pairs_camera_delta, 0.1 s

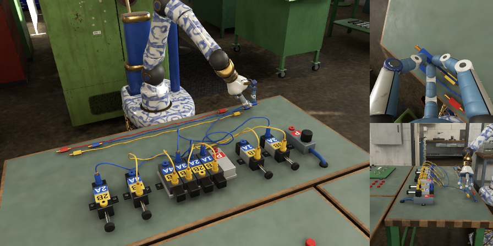R 277 -89 1312, 58 61 53, -76 65 8, 9, tips 0 -17 147, 9 5 145, -9 4 145. Base. Camera 701, -3 -85 -53

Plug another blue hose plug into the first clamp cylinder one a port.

position x=-6 y=-18 z=-44 rotation rx=-6.5 ry=-7.8 rz=+6.3 grip=-9 thumb thumb_x=+0 thumb_y=+0 thumb_z=+0 index index_x=-9 index_y=-3 index_z=-5 middle middle_x=+10 middle_y=-3 middle_z=-5 | base forward=+0 left=+0 turn_left=+0.0
